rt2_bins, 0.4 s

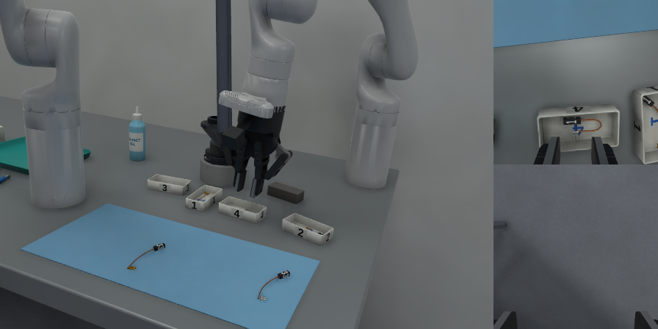R 486 -569 221, 0 0 -100, 0 -100 0, 85. L 192 -7 70, -9 -7 -99, -73 -67 11, 25. Camera 867 -252 344, -89 32 -32, 31 95 7

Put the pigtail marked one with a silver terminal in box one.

0 128 128 128 128 128 128 0 127 129 108 128 128 128 180
